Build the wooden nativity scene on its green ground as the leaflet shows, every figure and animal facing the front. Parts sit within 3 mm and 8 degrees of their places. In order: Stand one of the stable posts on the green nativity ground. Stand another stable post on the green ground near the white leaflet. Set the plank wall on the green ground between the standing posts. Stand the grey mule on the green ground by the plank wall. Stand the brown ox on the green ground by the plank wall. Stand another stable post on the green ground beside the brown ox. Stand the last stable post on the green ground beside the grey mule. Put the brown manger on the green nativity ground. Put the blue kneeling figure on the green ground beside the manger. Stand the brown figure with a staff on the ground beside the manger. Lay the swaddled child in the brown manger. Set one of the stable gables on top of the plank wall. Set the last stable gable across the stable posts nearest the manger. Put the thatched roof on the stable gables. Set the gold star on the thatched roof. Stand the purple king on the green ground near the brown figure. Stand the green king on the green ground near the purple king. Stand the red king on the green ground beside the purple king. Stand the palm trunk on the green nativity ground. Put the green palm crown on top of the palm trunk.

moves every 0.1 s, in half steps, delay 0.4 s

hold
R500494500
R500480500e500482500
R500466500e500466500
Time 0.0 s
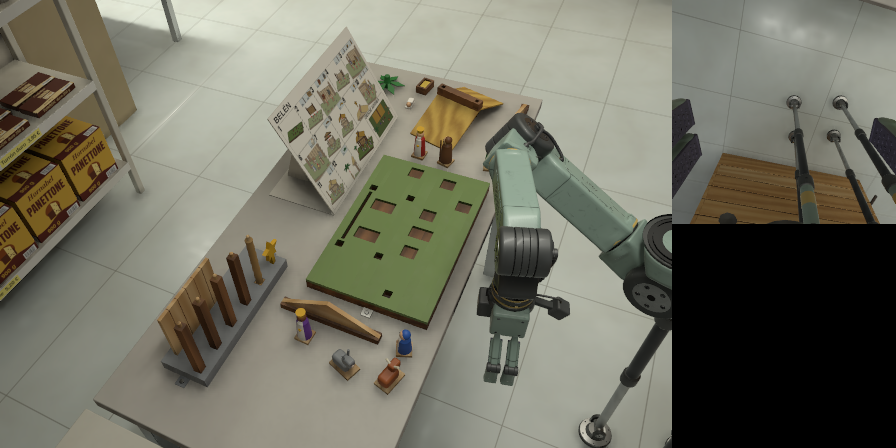C548 R552729383500600500521500598120e571695468

R500462500e500458502
R500472500e500466502
R500484500
hold
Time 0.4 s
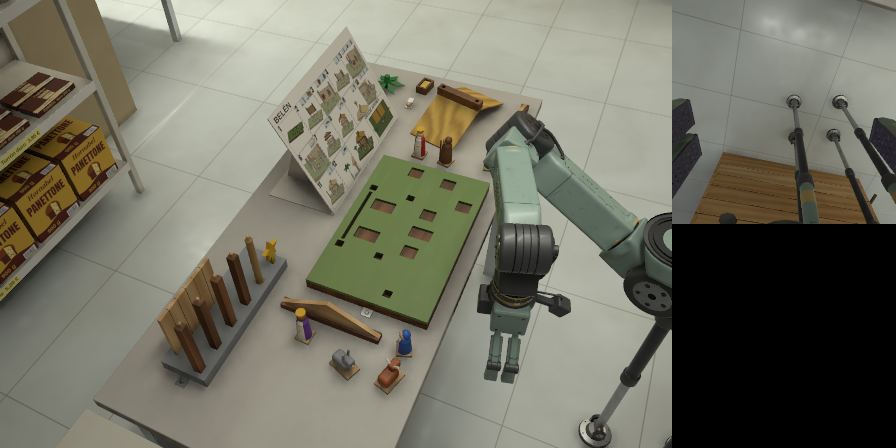C548 R552726383500600500521500598120e572693467

hold
hold
hold
B502500499
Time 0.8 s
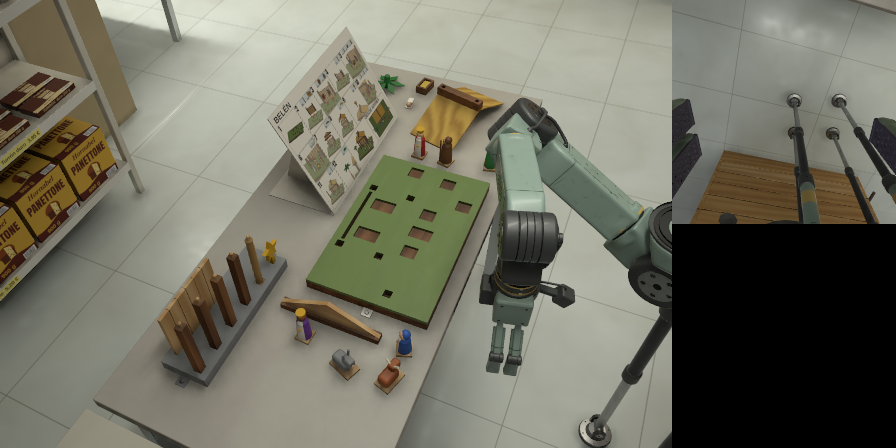C548 R552721383500600500521500598120e572686468

B510501494
B523502486
B536503478
B548503471
B556503466
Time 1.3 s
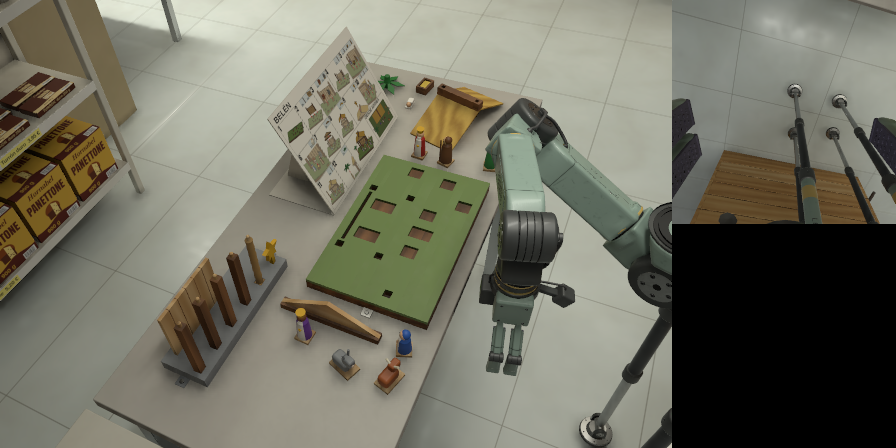C548 R552721383500600500521500598120e571686468

B562503462
B563503461
B562503462
B558503464
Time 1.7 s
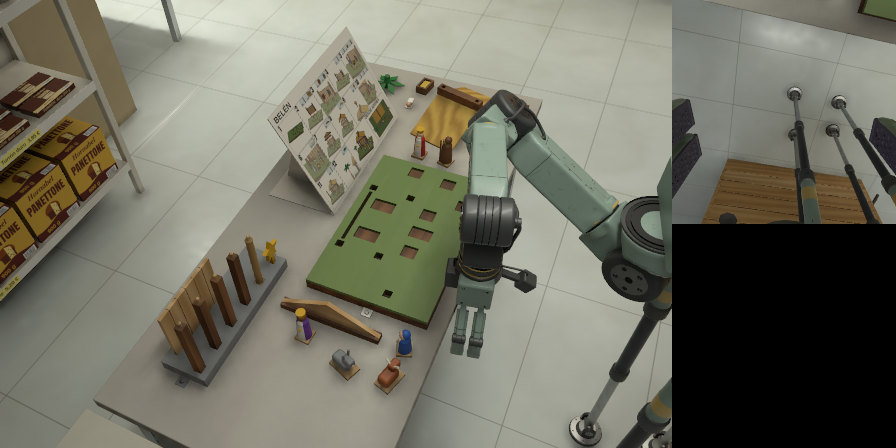C548 R537721394500600500527500596120e561686477

B550503469
B540503475
B527502483
B513501491
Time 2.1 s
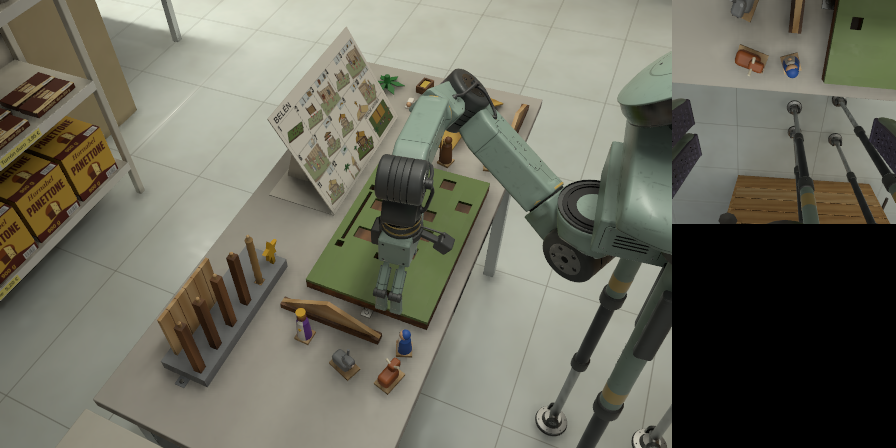C548 R513721413500600500536500593120e544687496

hold
hold
hold
hold
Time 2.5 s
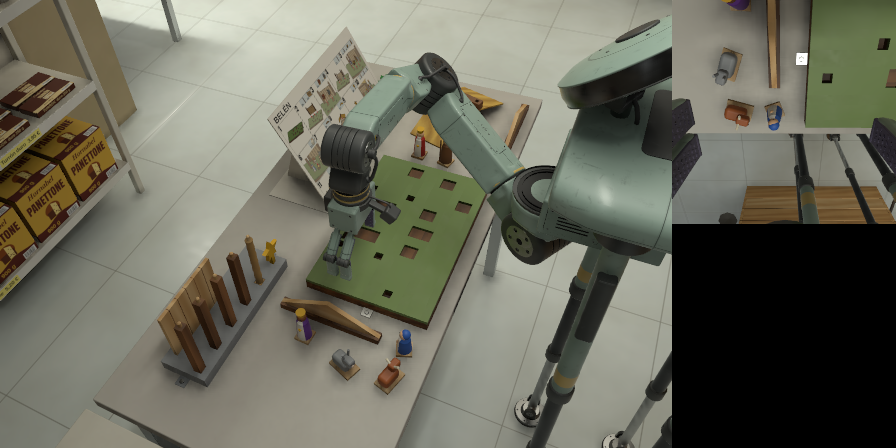C548 R494721432500600500544500590120e533687510

hold
hold
R496500500500502500500
R478504503500514500500
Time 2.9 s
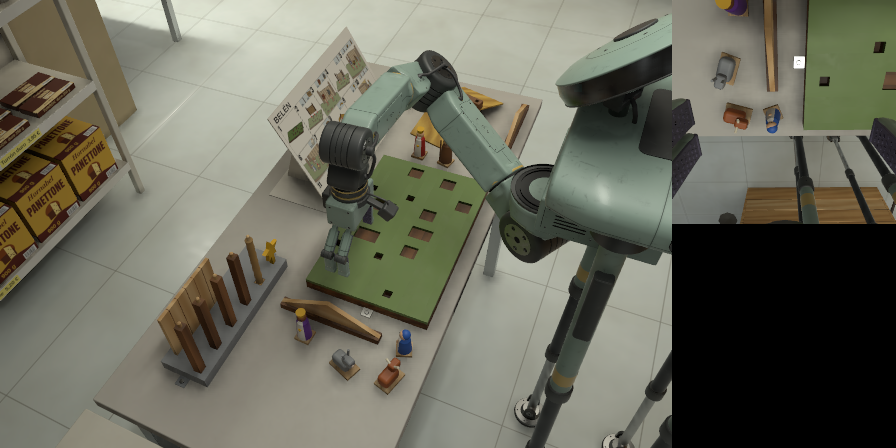C548 R493721434500600500545500589120e533686510

R456508504498530502500
R432510504496548502500e474514487
R414512505496560502460e465516481
R400514508498568500460
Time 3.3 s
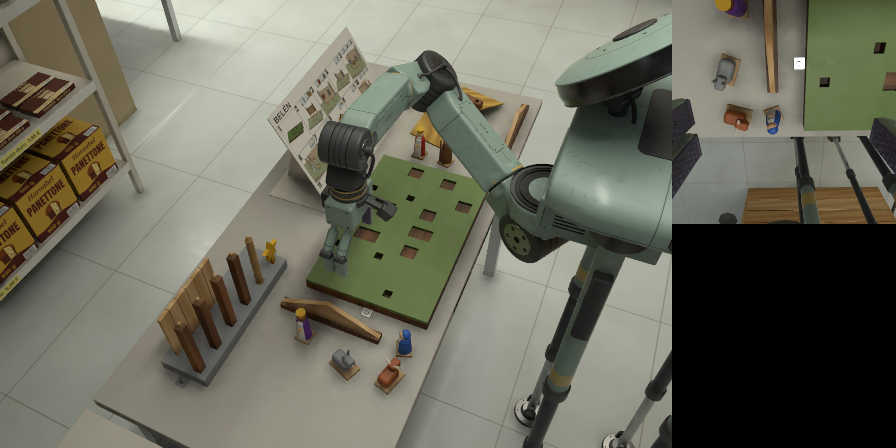C548 R492721434500600500546500589120e533686510

R396510508498572500460e463504465
R398508508498572502460e455516464
R396508508498570502460e456510458
R396506508500570500460
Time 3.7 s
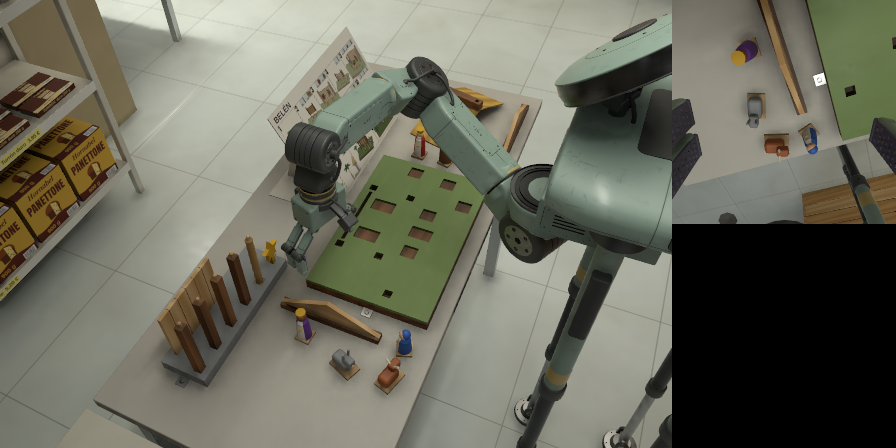C548 R476724435499600498576502565119e528688507

R396502506500572500460
R400498506502570500460
R406496507502566500467
R420496505502554500500
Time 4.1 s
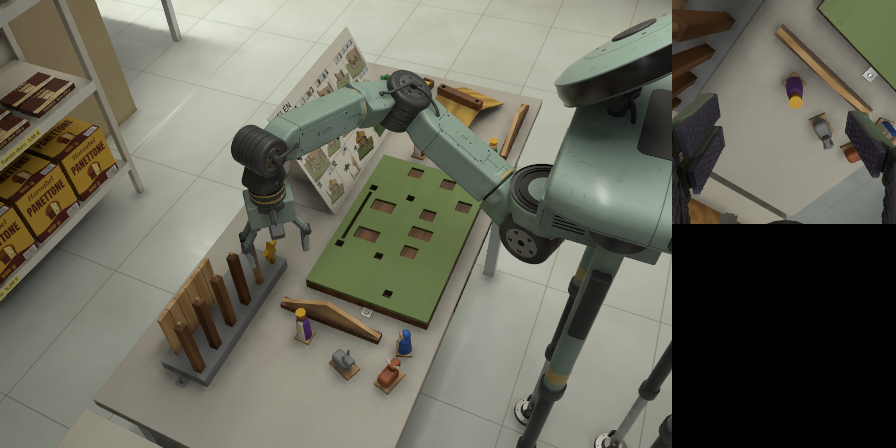C548 R454725437499600498598501518087e519689499

R442498504504538500500
R468498501502522502500
hold
hold
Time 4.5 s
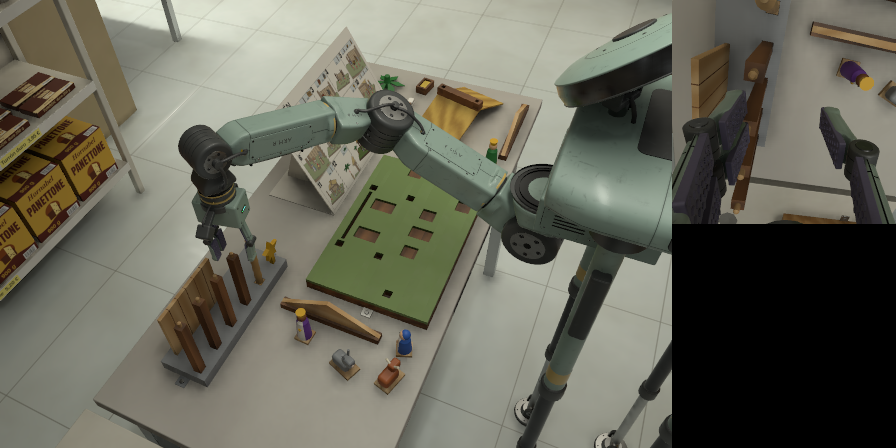C548 R433725438500600499595499469051e510689484

hold
R500486504
R502476510
R507484518
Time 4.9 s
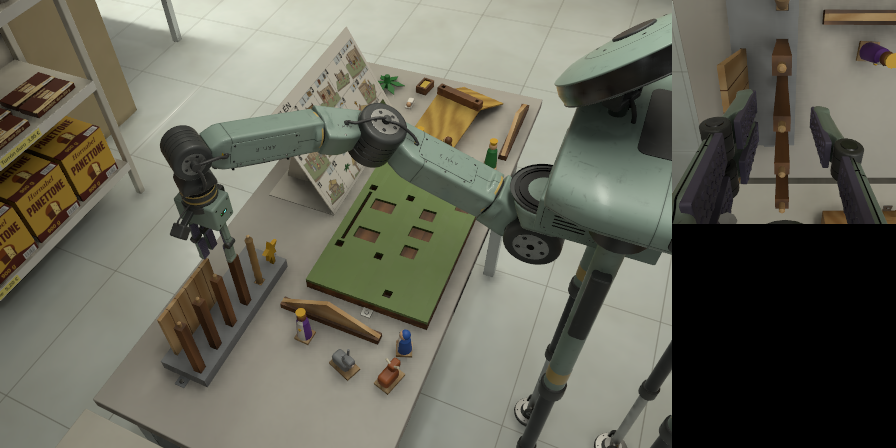C548 R428725439500600500590500456041e506691476

R511504524
R509528524
R507548516
R504572512
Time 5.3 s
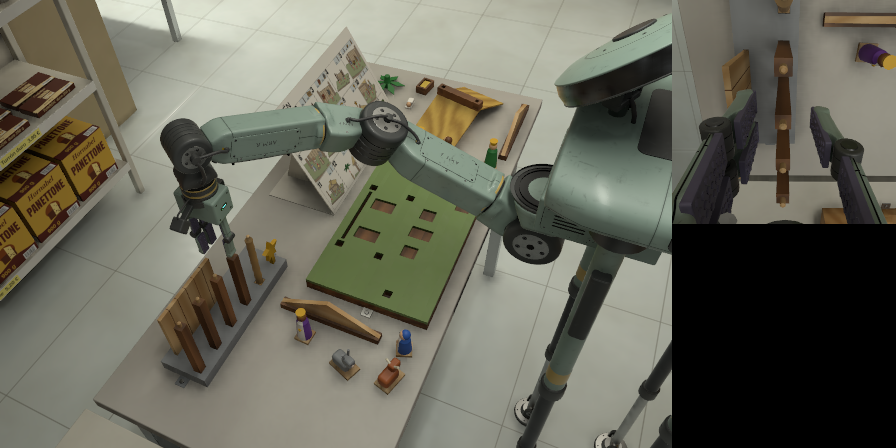C548 R428722440500600500590500456041e506689475

R504588510
R502586508
R502572504500500500500
R502554502
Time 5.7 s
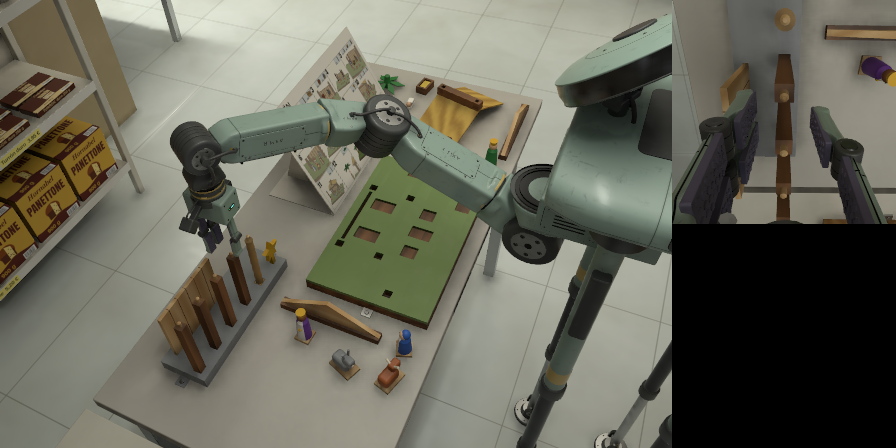C548 R430729444500600500590500457041e508691482

R500542502
R500534500
R500526500
R500514500
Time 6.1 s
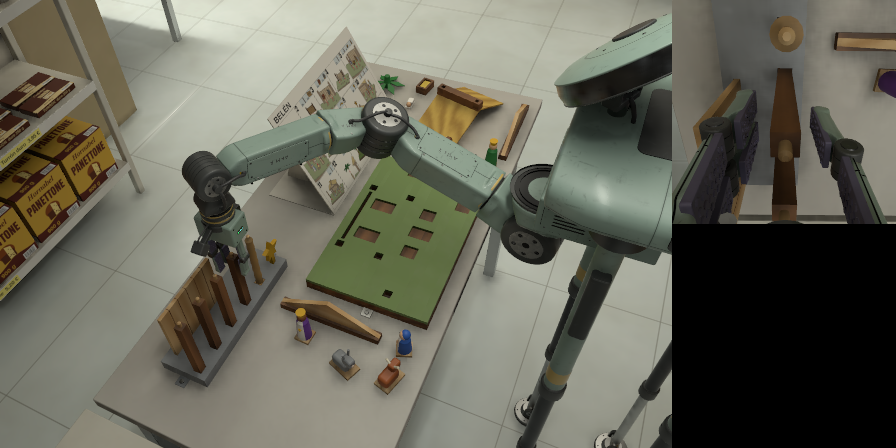C548 R430746446500600500590500457041e508698489

hold
R500500500
R500500500500500500460
hold
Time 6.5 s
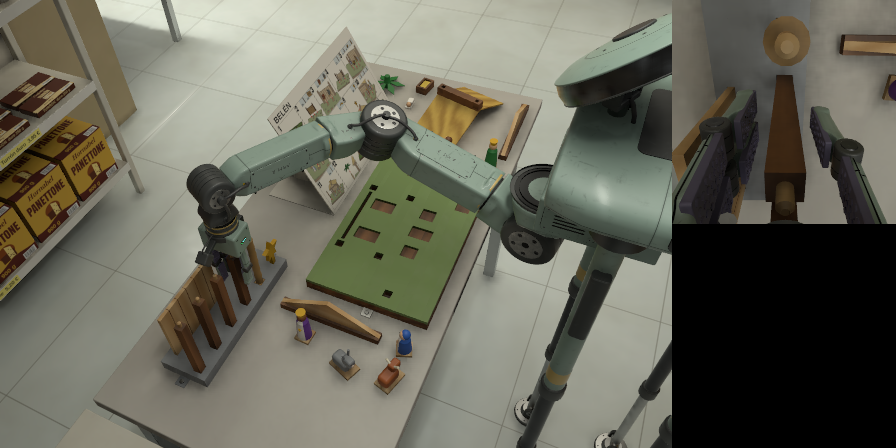C548 R431753446500600500590500457041e508701492

hold
hold
hold
hold
hold
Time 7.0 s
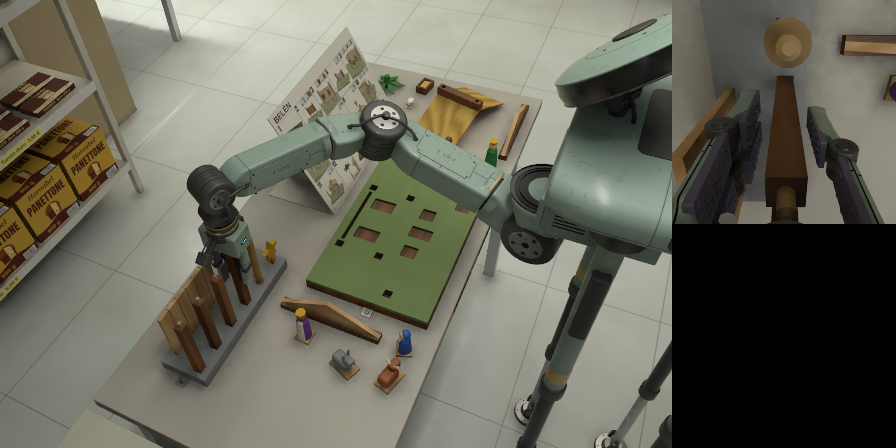C548 R430753446500600500590500456035e508701492

hold
hold
hold
hold
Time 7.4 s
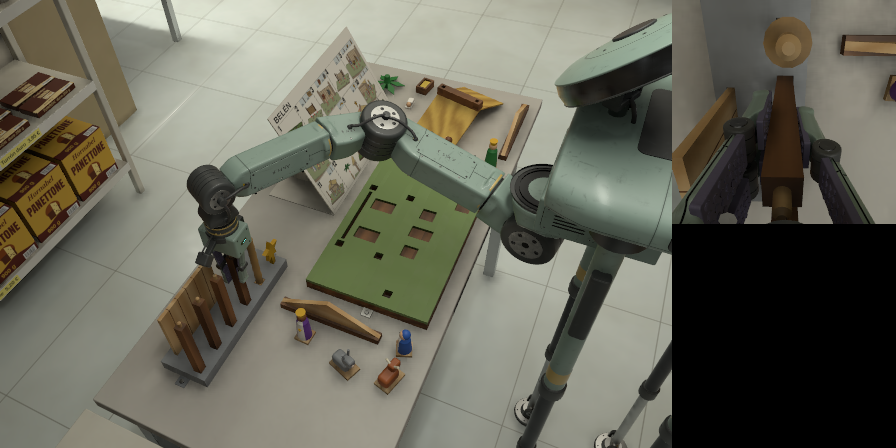C548 R430753446500600500590500456017e508701492

hold
R500476500
R502452500
R506446498
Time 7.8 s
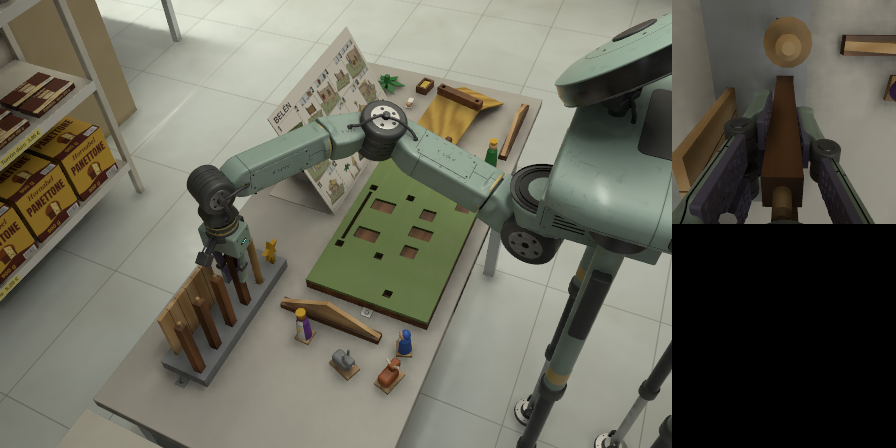C548 R430753446500600500590500456017e508701492

R516456495
R540470499
R566480504
R585486521498500498500
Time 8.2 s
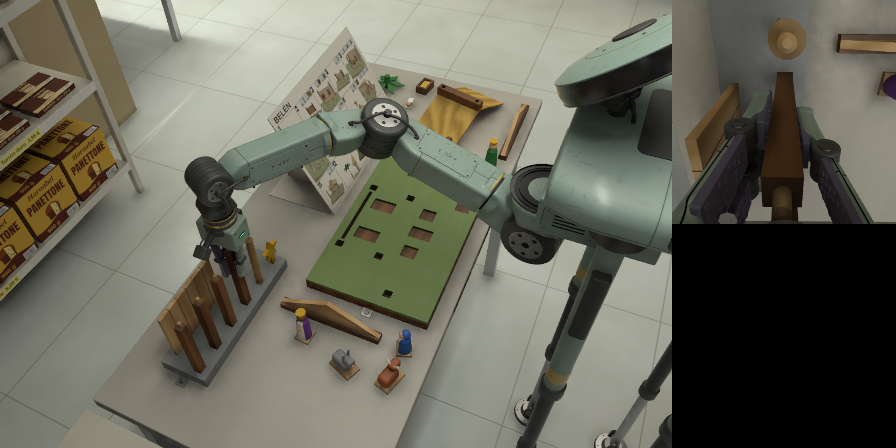C548 R431747446500600500590500456017e508699491

R592492543e559506580
R592496567e569516588
R591498583e583510585
R589500589e591506577
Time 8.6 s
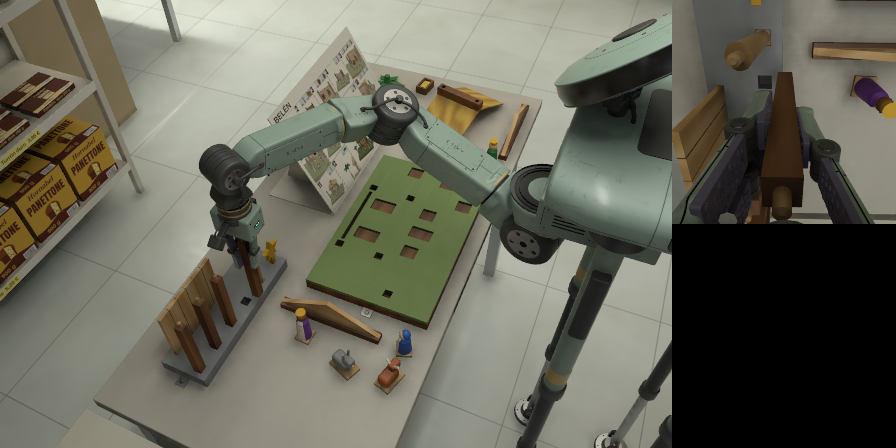C548 R441741446499600500590501457017e513694495

R591502593
R589508593
R583512589
R567514572
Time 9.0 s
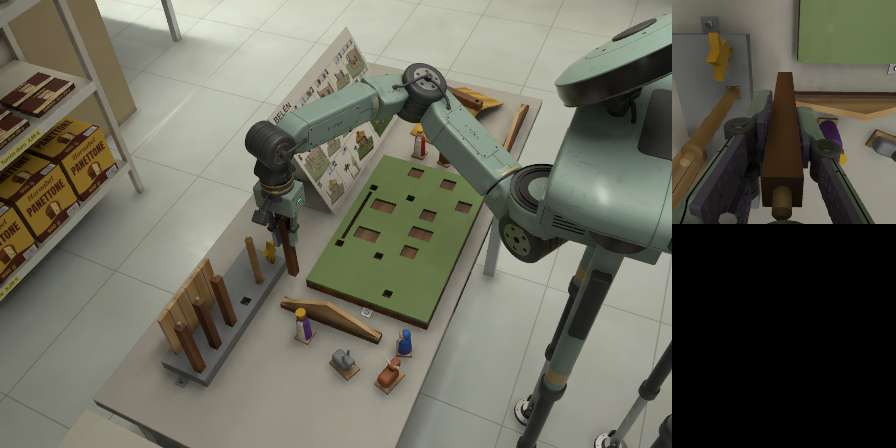C548 R460740461499600499590500457017e529695513

R546512552
R525508529
hold
hold
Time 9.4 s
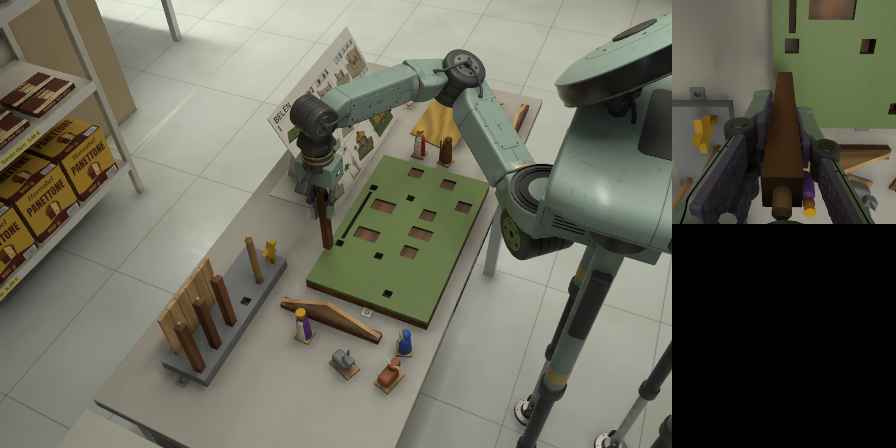C548 R478741479499600499590500456017e551698527

hold
R498514502504500500500
R498526504506500500500
R498526502
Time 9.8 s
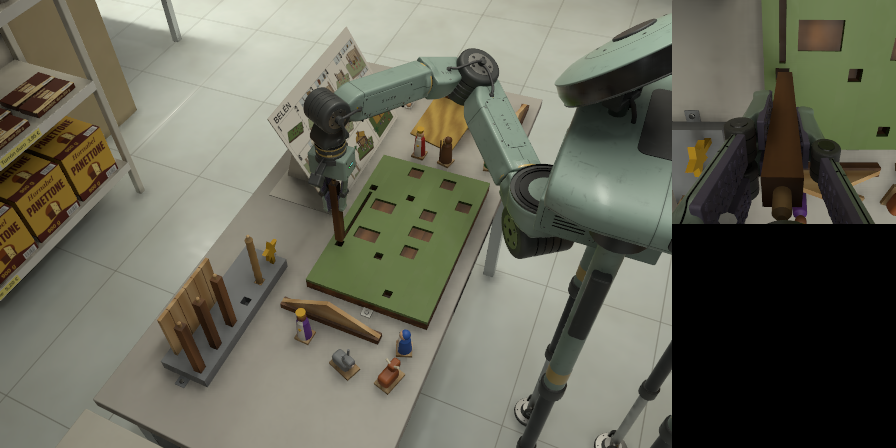C548 R483743484500600499590499457017e559700531

R500520502
R502520500
R500526500
R500534502
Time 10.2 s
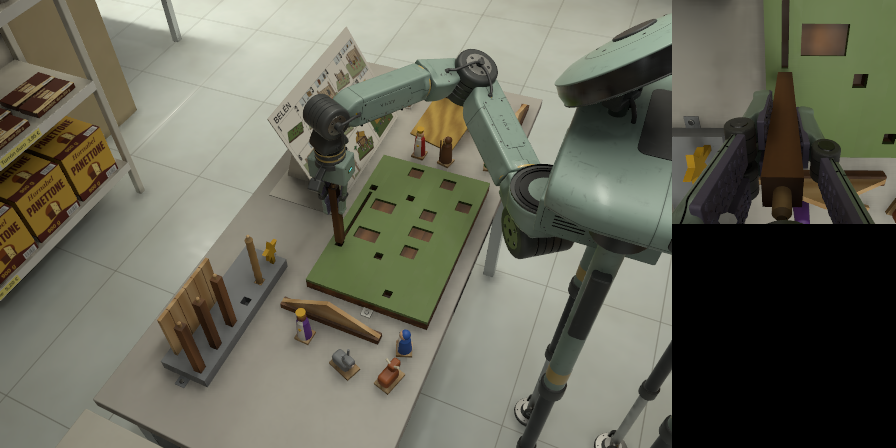C548 R483746485501600502590500457017e558700531

R500540502
R500542504
hold
hold
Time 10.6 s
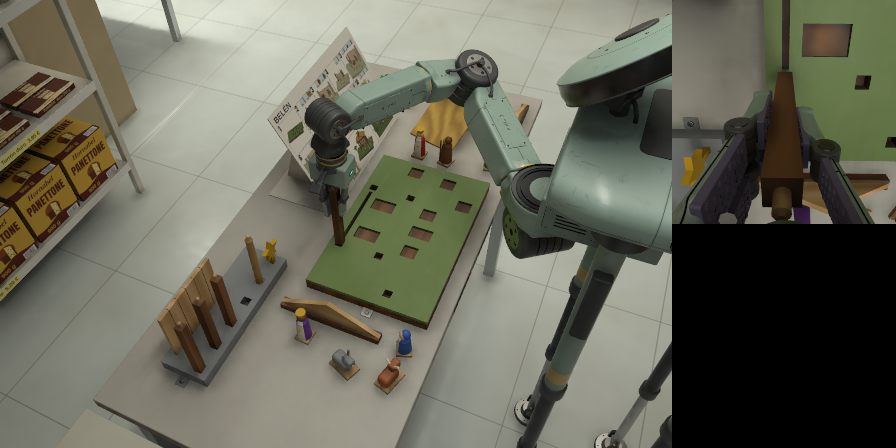C548 R483747485500600503590501457017e558701531

hold
R500502504
R500478504
R500464502
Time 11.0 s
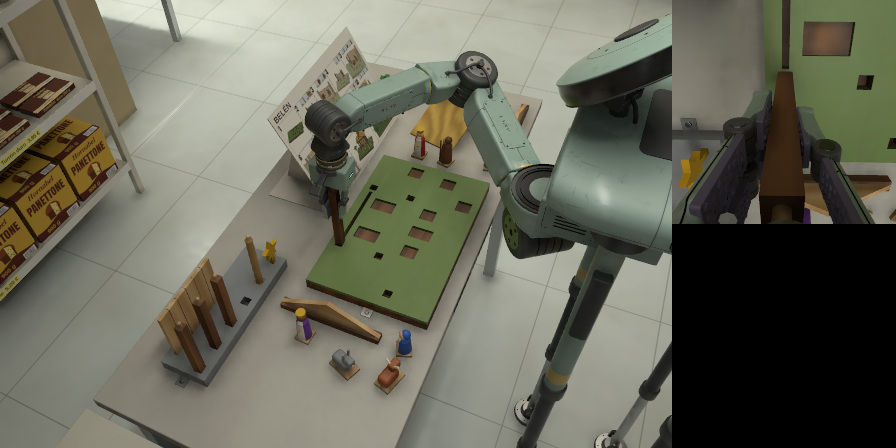C548 R483749484499600502590501457017e558702531

R502462498
R500480498
hold
hold
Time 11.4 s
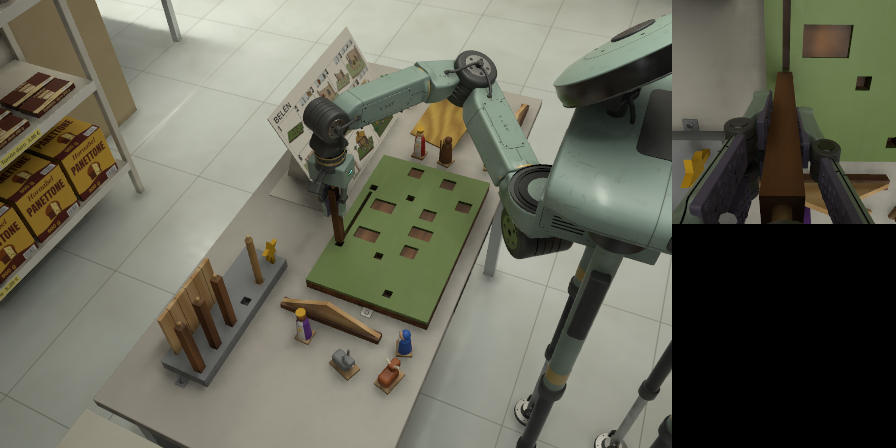C548 R483746485501600502590500457017e558701531

hold
R500520500496500502500
R500540500492502504500
R500538500492502504500
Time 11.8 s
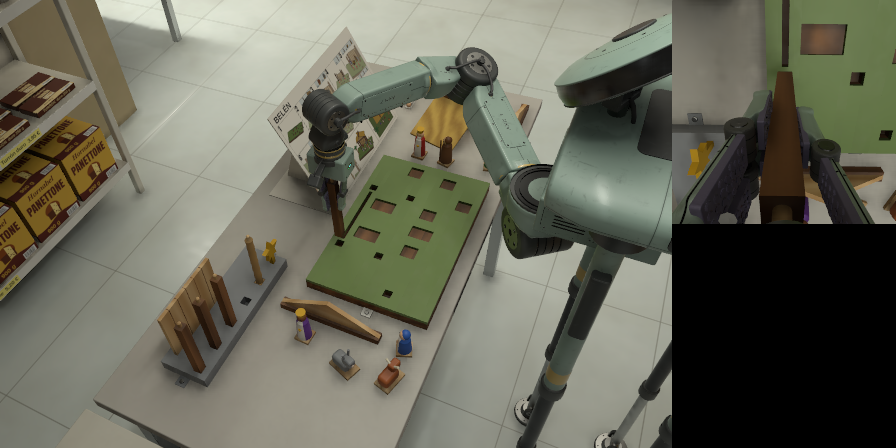C548 R483743485501600502590500457017e558699530

R500522500
R500510500
hold
hold
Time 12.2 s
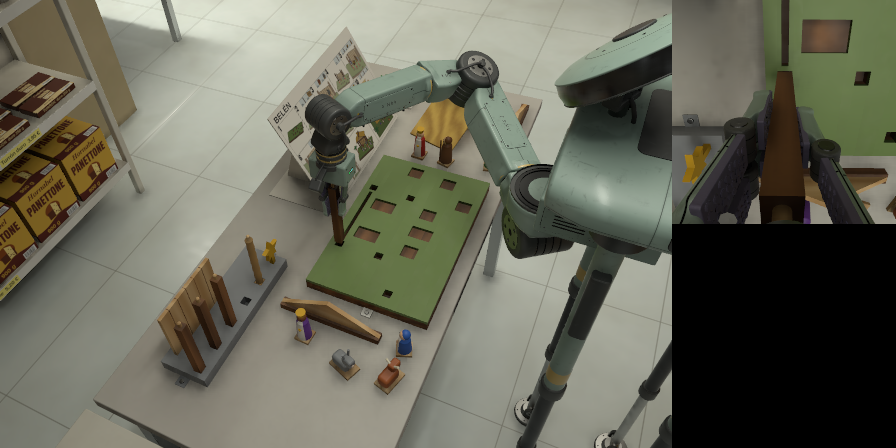C548 R483748485499600499590500456017e559702531

hold
R500510500
R500518500
R500520500
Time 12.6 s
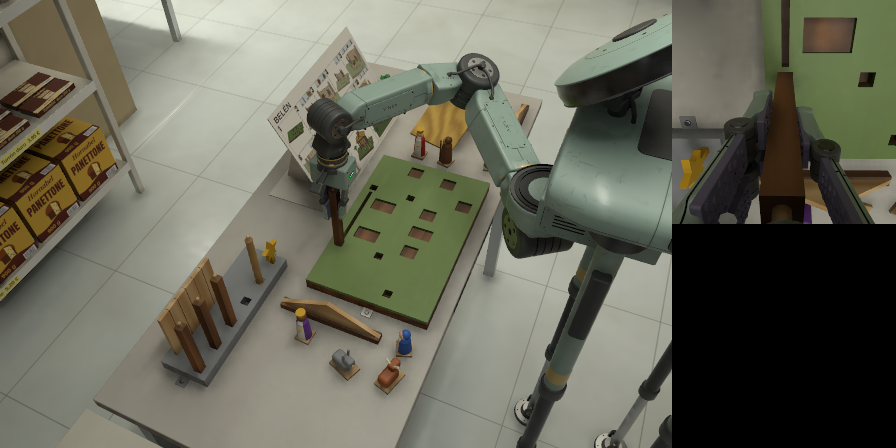C548 R483750485498600498590501456017e560704532

R500518500
hold
R500504502
hold
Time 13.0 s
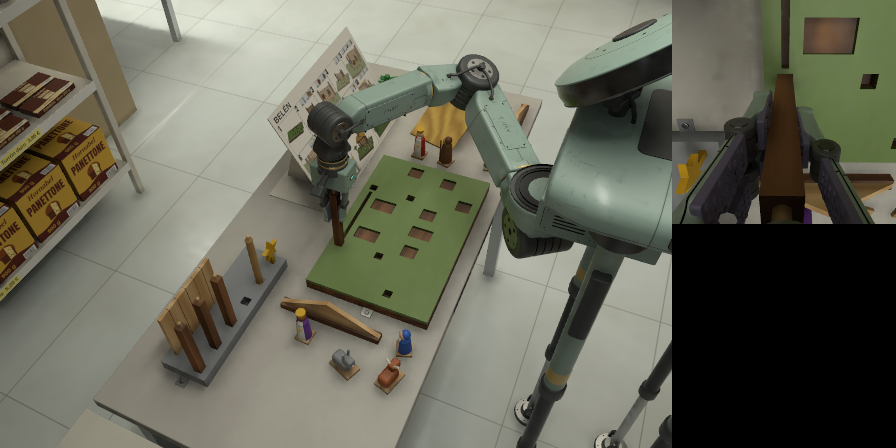C548 R483752485498600498590501456017e560705533

hold
R500504500502500500515
hold
hold
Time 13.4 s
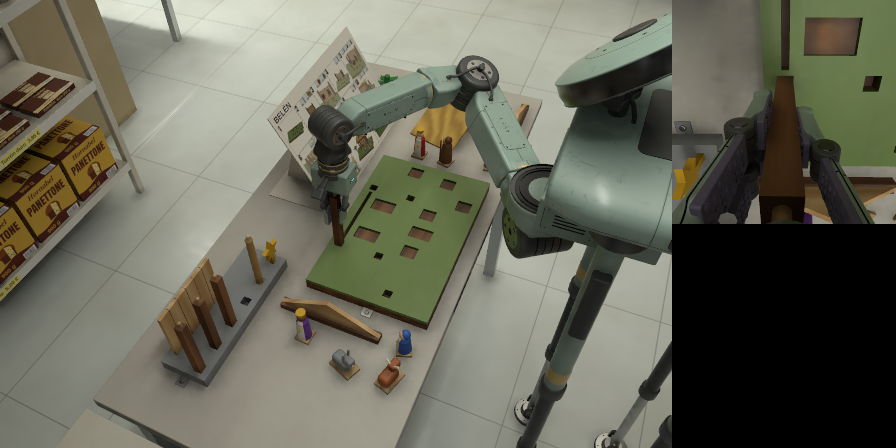C548 R483754485498600498590501456017e560706533

hold
hold
hold
hold
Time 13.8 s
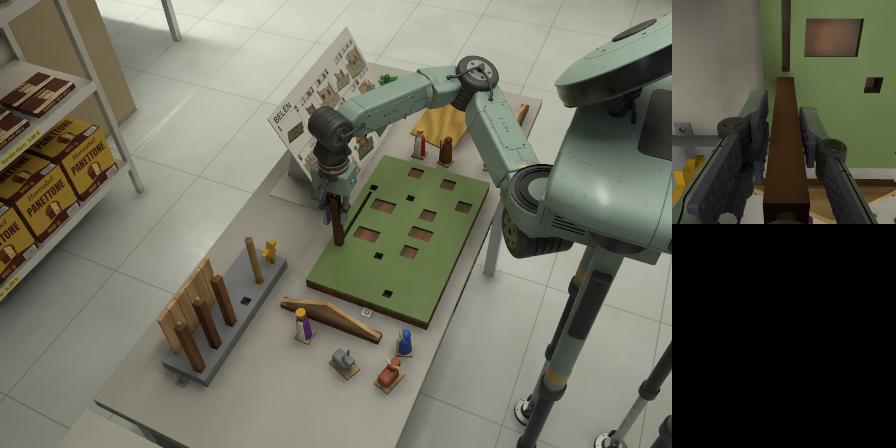C548 R483754485498600498590501456027e560706533

hold
R500482500
R496468496
R487464480
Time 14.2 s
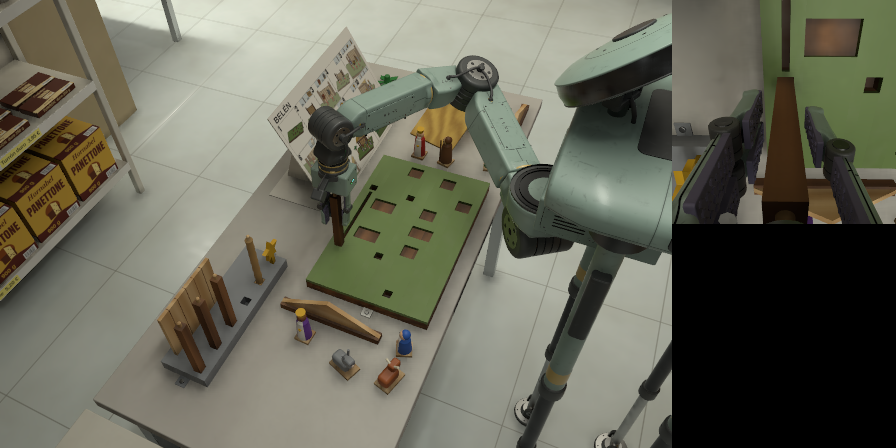C548 R483754485498600498590501456032e560706533

R477470461
R460472439
R445472426500500500508
R431468418
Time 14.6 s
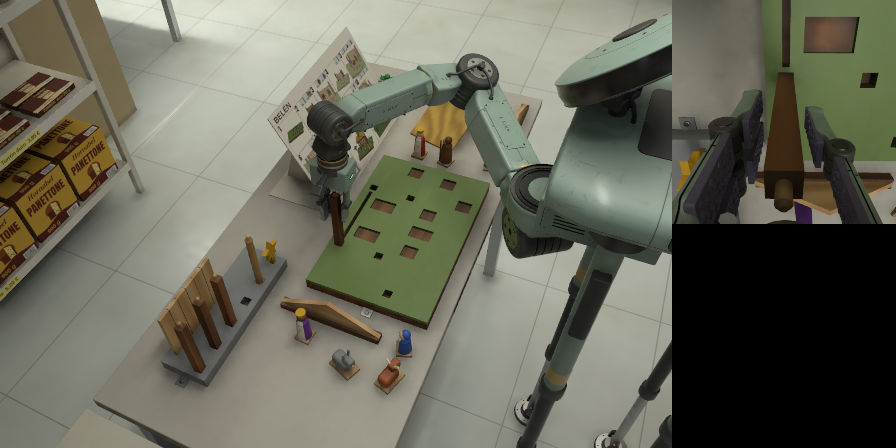C548 R482750484498600498590501456032e560704532

R421464419
R415460423
R411460427
R409460427
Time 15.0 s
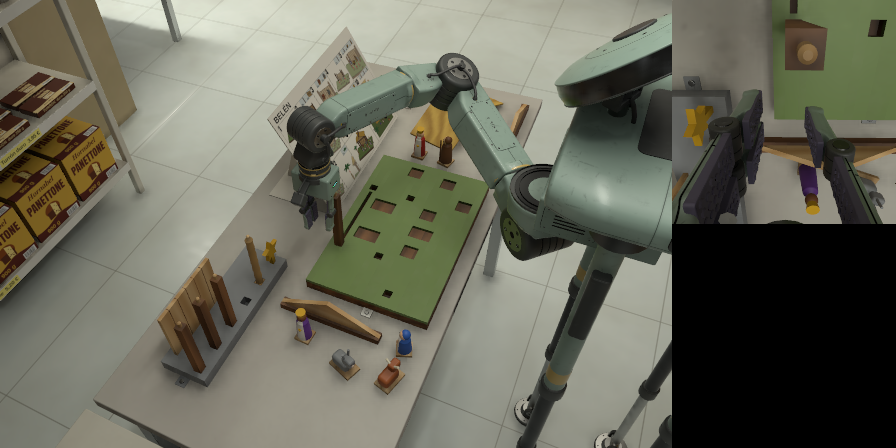C548 R473744470498600498590501456033e547699526

R409462425502498500500
R409466425
R409470423
R409478423
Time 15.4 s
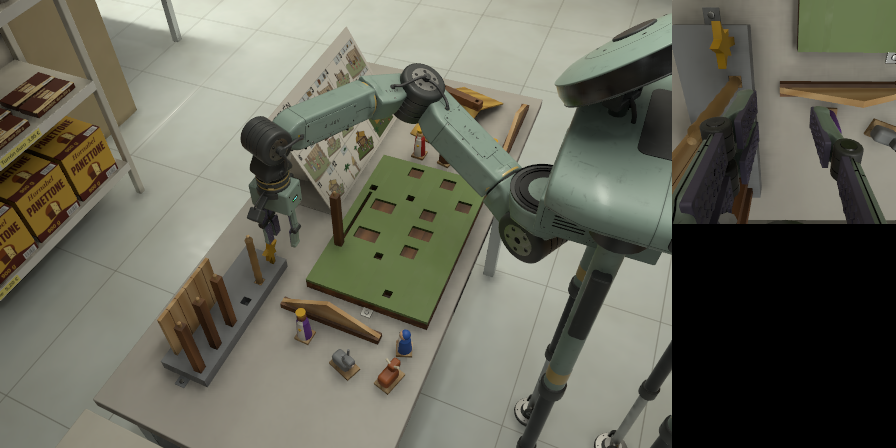C548 R454735454499600498590500456040e527694511

R413484429502500502500
R428492441
R446496456502500500500
R471498479
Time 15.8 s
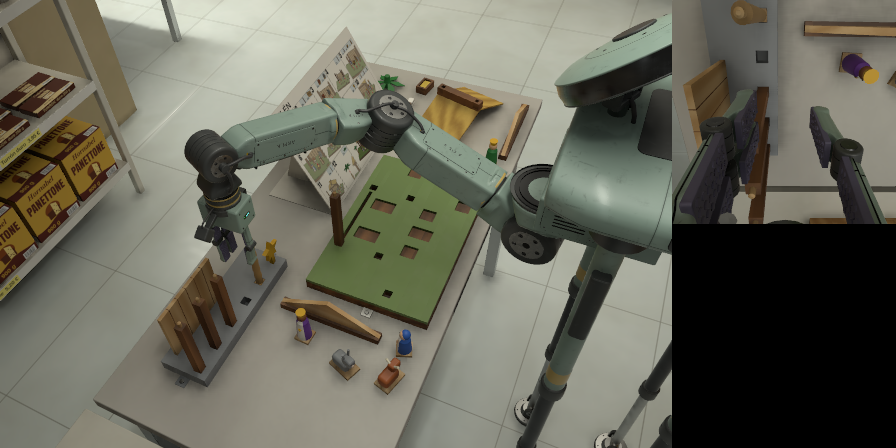C548 R435728437500600499590499457040e510692487

R490500496
hold
hold
R500488504
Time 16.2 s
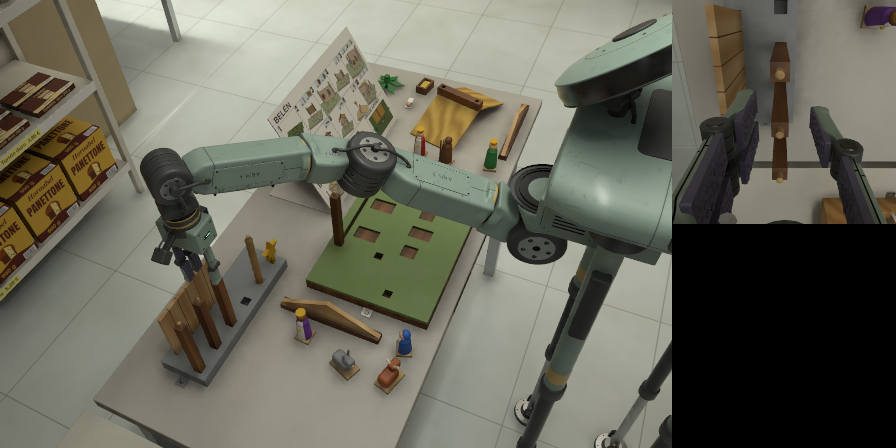C548 R421726425501600499590499457040e500694460

R502476508
R509484516
R511504524
R509528526500502502500
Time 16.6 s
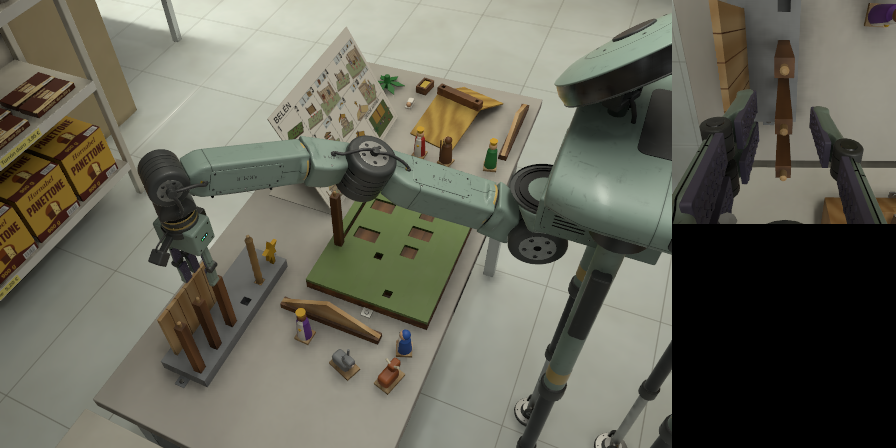C548 R421726426500600500590500457040e500695457

R507546518
R506570512
R504584510
R502584508
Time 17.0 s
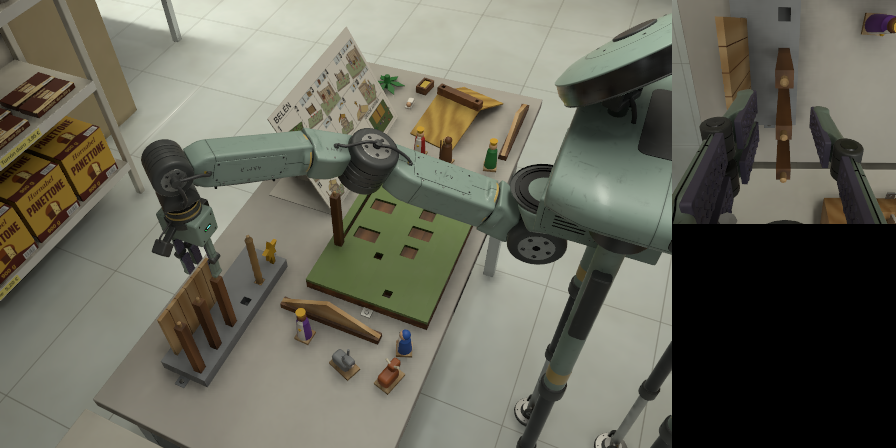C548 R422724429500600500590500457040e501693461

R502570504
R502552502
R500540502
R500534500
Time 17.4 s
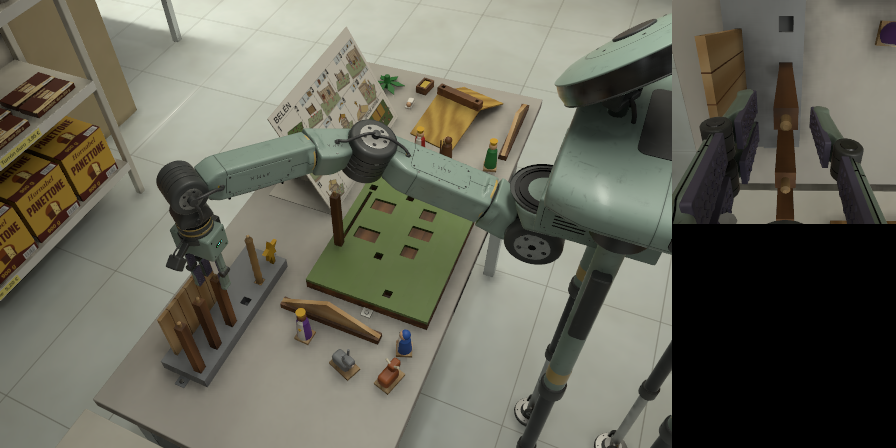C548 R424740432499600500590501456040e501698473

R500528500
R500514500
R500504500
hold
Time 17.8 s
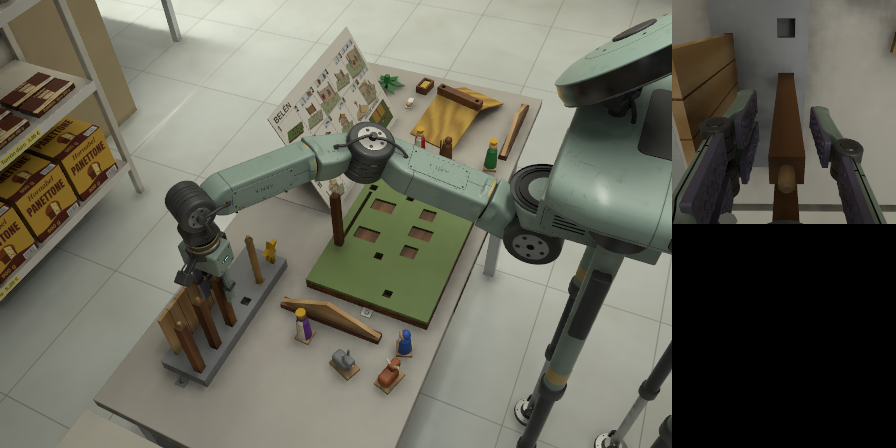C548 R424751433499600500590501456040e501703478

R500500500502500500460
hold
R500498500500500500500
hold
hold
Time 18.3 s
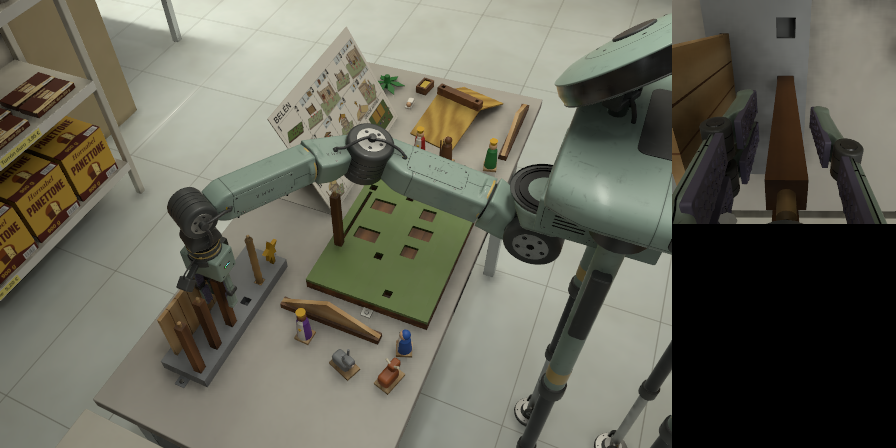C548 R424753432499600500590501456040e501705479

hold
hold
hold
hold
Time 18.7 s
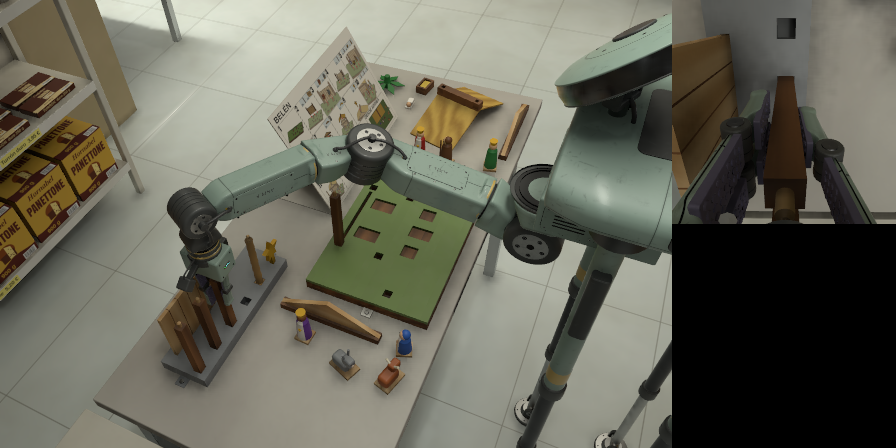C548 R424753432499600501590501456018e501705479

hold
hold
hold
R500476500
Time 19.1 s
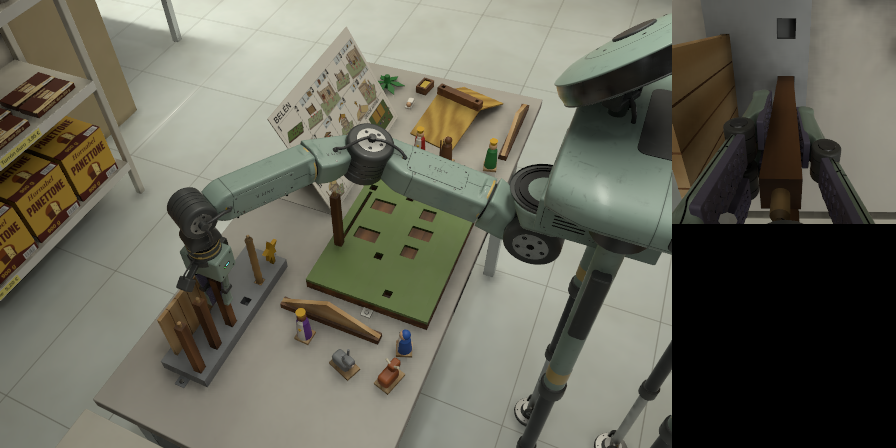C548 R424753432499600501590501456017e501705479

R500452502
R508448504500502500500
R518458509500506500500
R541464529500518500500
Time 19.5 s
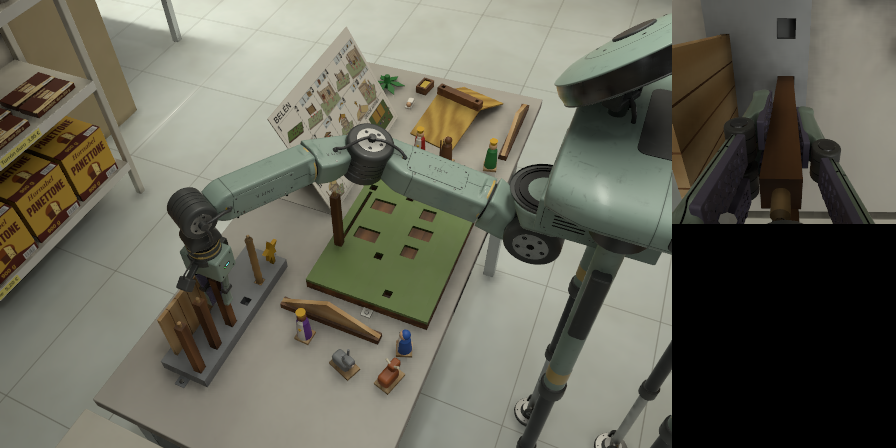C548 R424753433499600501590501456017e501705479

R564466550500530500500
R583472569498538498500
R589478581498542498500
R585484591498544498500
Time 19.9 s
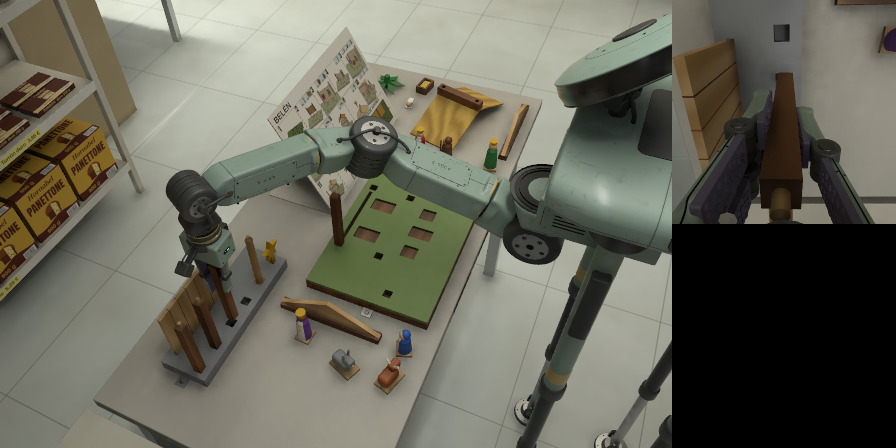C548 R427743434499600501588501453017e502700478

R582490597500546498500
R578496603500548496500e581510585
R574502605498548498500e581518579
R568506608498546498500
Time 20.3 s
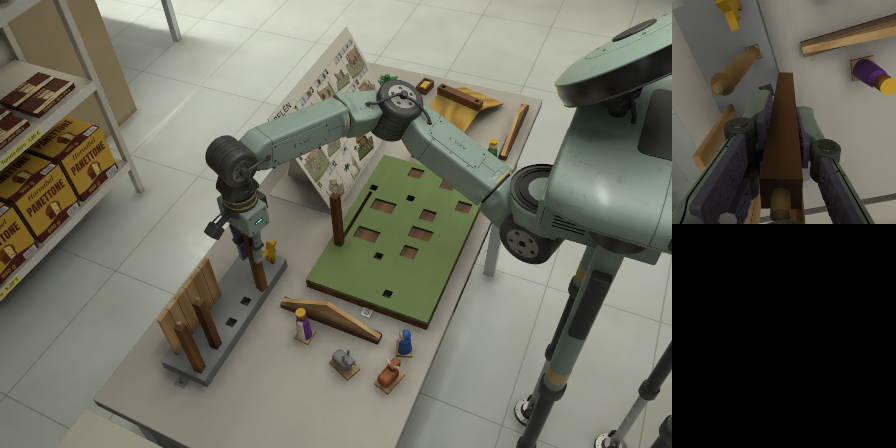C548 R444737449498600500571501430017e515694498

R570506610500546498500
R568508608500546498500
R570512608500546498500
R572512603500544498500
